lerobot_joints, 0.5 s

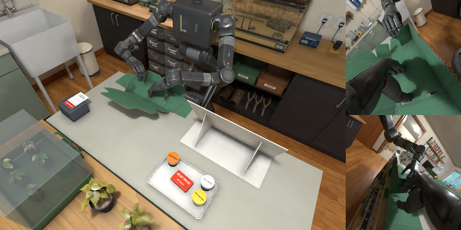R joints 26 42 -22 104 99 -65 -60, 437 -141 842, 13 43 -89, 14 88 45, 30, tips 15 24 125, 21 68 125, 4 71 125, -12 70 122, -28 72 109. L joints 57 26 -51 85 79 -75 -42, 503 55 817, 1 -1 -100, -10 99 -1, 70, tips 16 -3 124, 21 -87 126, 4 -88 125, -12 -90 121, -28 -91 109. Torso joints 249. Base. Camera 1211 633 1660, -55 -37 -75, -57 82 1
{"right_j1.pos": 26.0, "right_j2.pos": 42.0, "right_j3.pos": -21.8, "right_j4.pos": 103.7, "right_j5.pos": 98.5, "right_j6.pos": -65.2, "right_j7.pos": -59.6, "right_grip.pos": 32, "right_thumb_x.pos": 15.2, "right_thumb_y.pos": 23.9, "right_thumb_z.pos": 124.6, "right_index_x.pos": 21.0, "right_index_y.pos": 68.0, "right_index_z.pos": 125.2, "right_middle_x.pos": 4.2, "right_middle_y.pos": 70.6, "right_middle_z.pos": 125.5, "right_ring_x.pos": -12.5, "right_ring_y.pos": 70.4, "right_ring_z.pos": 121.7, "right_little_x.pos": -27.8, "right_little_y.pos": 71.8, "right_little_z.pos": 109.2, "left_j1.pos": 56.7, "left_j2.pos": 26.2, "left_j3.pos": -51.4, "left_j4.pos": 85.2, "left_j5.pos": 78.5, "left_j6.pos": -74.6, "left_j7.pos": -41.7, "left_grip.pos": 73, "left_thumb_x.pos": 15.6, "left_thumb_y.pos": -3.2, "left_thumb_z.pos": 123.8, "left_index_x.pos": 20.8, "left_index_y.pos": -87.4, "left_index_z.pos": 125.6, "left_middle_x.pos": 3.8, "left_middle_y.pos": -88.3, "left_middle_z.pos": 125.0, "left_ring_x.pos": -12.2, "left_ring_y.pos": -90.1, "left_ring_z.pos": 121.5, "left_little_x.pos": -28.0, "left_little_y.pos": -91.1, "left_little_z.pos": 108.6, "t1.pos": 248.7, "forward.pos": 0.0, "left.pos": 0.0, "turn_left.pos": 0.0}

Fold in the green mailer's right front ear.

{"right_j1.pos": 38.1, "right_j2.pos": 36.1, "right_j3.pos": -32.9, "right_j4.pos": 98.6, "right_j5.pos": 95.2, "right_j6.pos": -76.6, "right_j7.pos": -54.7, "right_grip.pos": 40, "right_thumb_x.pos": 15.2, "right_thumb_y.pos": 21.2, "right_thumb_z.pos": 124.6, "right_index_x.pos": 20.9, "right_index_y.pos": 76.4, "right_index_z.pos": 125.6, "right_middle_x.pos": 4.2, "right_middle_y.pos": 73.4, "right_middle_z.pos": 125.4, "right_ring_x.pos": -12.5, "right_ring_y.pos": 73.2, "right_ring_z.pos": 121.7, "right_little_x.pos": -27.8, "right_little_y.pos": 75.9, "right_little_z.pos": 109.2, "left_j1.pos": 56.1, "left_j2.pos": 26.0, "left_j3.pos": -52.2, "left_j4.pos": 84.4, "left_j5.pos": 77.7, "left_j6.pos": -74.3, "left_j7.pos": -42.0, "left_grip.pos": 70, "left_thumb_x.pos": 15.5, "left_thumb_y.pos": -6.2, "left_thumb_z.pos": 124.6, "left_index_x.pos": 20.8, "left_index_y.pos": -88.7, "left_index_z.pos": 125.8, "left_middle_x.pos": 3.7, "left_middle_y.pos": -88.3, "left_middle_z.pos": 125.1, "left_ring_x.pos": -12.2, "left_ring_y.pos": -89.9, "left_ring_z.pos": 121.5, "left_little_x.pos": -28.0, "left_little_y.pos": -91.1, "left_little_z.pos": 108.8, "t1.pos": 248.1, "forward.pos": 0.0, "left.pos": 0.0, "turn_left.pos": 0.0}
